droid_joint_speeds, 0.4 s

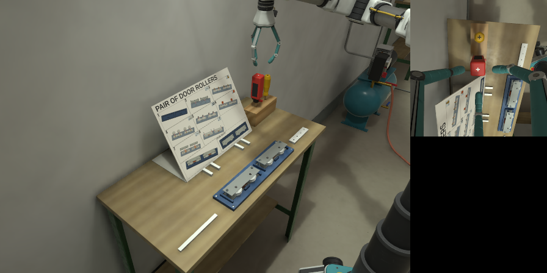R joints 77 71 -63 99 88 -104 -99, 525 -501 293, 0 0 -100, -57 82 1, 61, tips 0 -37 199, 32 18 199, -32 19 199. Torso joints 481. Base. Camera 490 732 801, 17 -78 -60, -98 -21 -1

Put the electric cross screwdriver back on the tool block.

[0.01, -0.01, 0.01, 0.00, 0.00, -0.02, 0.00, 0.65, 0.000, 0.000, 0.000, 0.000, 0.000, 0.000, 0.000, 0.000, 0.000, 0.000, 0.000, 0.000, 0.000]
